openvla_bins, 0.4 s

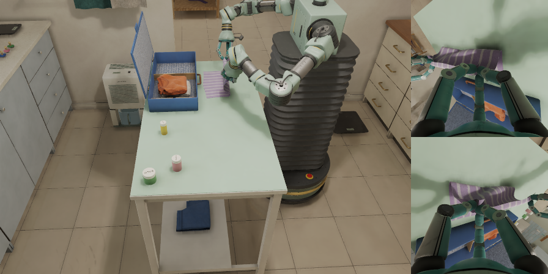R 120 -457 1897, -1 99 16, -26 15 -95, 9, tips 0 -15 146, -3 0 145, -17 10 145. L 131 -305 1718, -6 29 96, 33 91 -25, 4, tips 0 2 146, 11 -9 146, -12 -7 143. Base. Camera 1855, -1 -75 -66

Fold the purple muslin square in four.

115 130 129 114 170 130 12 128 128 128 128 128 128 128 128 128 114 131 129 145 120 88 0 128 128 128 127 129 128 128 128 128 128 128 128
